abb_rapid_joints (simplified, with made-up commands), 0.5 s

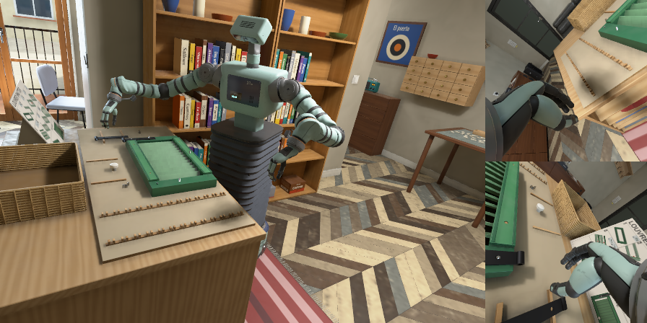R joints 17 59 6 89 90 -80 9, 503 -478 112, 1 0 -100, 97 25 1, 38, tips 13 14 104, 20 65 105, 6 65 105. L joints 27 62 -3 97 93 -87 21, 521 400 163, -1 0 -100, -94 34 1, 12, tips 12 -27 104, 20 -51 105, 6 -52 105. Torso joints 255. Base. Camera 1381 690 600, -82 -41 -40, -49 86 13
T_ROB_R: MoveAbsJ [17.4,59.2,5.5,88.7,89.8,-80.0,8.8], v10, fine, tool0;
T_ROB_R: g_MoveTo 37.8;
T_ROB_R: Set_thumb [12.8,14.1,104.4];
T_ROB_R: Set_index [20.2,64.5,105.2];
T_ROB_R: Set_middle [5.6,64.6,105.4];
T_ROB_L: MoveAbsJ [26.9,61.7,-2.6,96.7,93.0,-87.1,21.1], v10, fine, tool0;
T_ROB_L: g_MoveTo 12.1;
T_ROB_L: Set_thumb [12.5,-27.0,104.2];
T_ROB_L: Set_index [19.7,-51.4,104.9];
T_ROB_L: Set_middle [5.6,-51.8,105.1];
Set_torso [255.3];
Set_base [0.0,0.0,0.0];

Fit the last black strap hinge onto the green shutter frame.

T_ROB_R: MoveAbsJ [23.2,60.4,7.9,69.3,116.9,-98.3,-29.9], v200, fine, tool0;
T_ROB_R: Set_thumb [12.5,14.2,104.6];
T_ROB_R: Set_index [20.2,63.9,105.2];
T_ROB_R: Set_middle [5.8,64.1,105.3];
T_ROB_L: MoveAbsJ [26.9,61.7,-2.6,96.8,93.1,-87.1,21.2], v10, fine, tool0;
T_ROB_L: g_MoveTo 11.6;
T_ROB_L: Set_thumb [12.6,-27.3,104.2];
T_ROB_L: Set_index [19.8,-51.5,104.9];
T_ROB_L: Set_middle [5.5,-51.8,105.2];
Set_base [0.0,-0.2,0.0];
